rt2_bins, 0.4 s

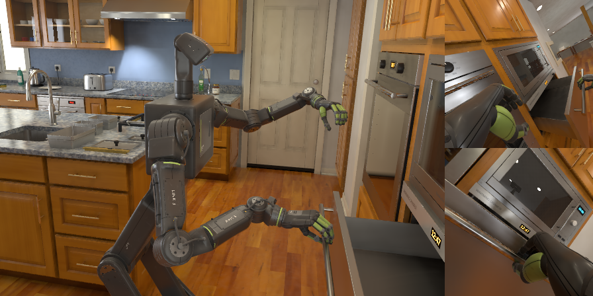R 518 -170 927, 68 -7 -73, 73 -6 68, 5, tips 15 40 123, 17 59 125, 3 61 125, -13 65 122, -28 64 109. L 557 336 1179, 25 -56 -79, -55 59 -59, 37, tips 15 -21 124, 21 -73 126, 4 -73 125, -12 -74 122, -27 -76 109. Base. Camera 405 -1221 1487, -19 95 -27, 98 20 2

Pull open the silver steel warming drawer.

0 59 127 128 126 122 129 255 128 128 128 128 128 128 128 128 128 128 128 128 128 128 128 128 128 128 128 128 128 155 128 128 128 128 128 128 128 128 128 128 128 128 128 128 128 128 128 128
